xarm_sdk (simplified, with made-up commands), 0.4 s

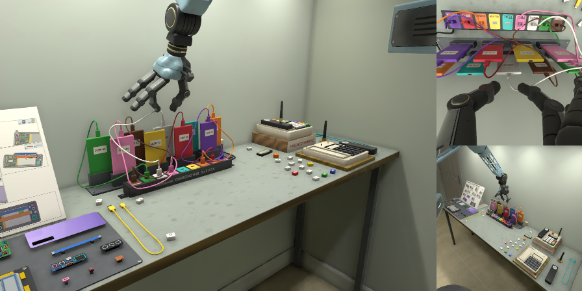R 665 669 1051, 23 24 -94, -55 83 8, 35, tips 0 -30 176, 30 124 157, 0 28 178, -30 126 155. Base. Camera -398 589 1231, 95 -9 -29, -9 -100 0
arm.set_servo_cartesian([665.1, 669.2, 1050.6, 175.2, 18.6, -148.3])
arm.set_gripper_position(196)
arm.move_thumb(0.0, -30.5, 175.8)
arm.move_index(30.3, 124.3, 156.8)
arm.move_middle(0.0, 28.0, 177.9)
arm.move_ring(-30.3, 126.2, 155.3)
base.move(0.0, 0.0, 0.0)

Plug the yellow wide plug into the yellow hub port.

arm.set_servo_cartesian([660.7, 665.0, 1068.6, 175.3, 18.4, -148.3])
arm.set_gripper_position(199)
arm.move_thumb(0.0, -30.9, 175.9)
arm.move_index(30.3, 124.5, 156.6)
arm.move_middle(0.0, 28.7, 177.6)
arm.move_ring(-30.3, 125.7, 155.8)
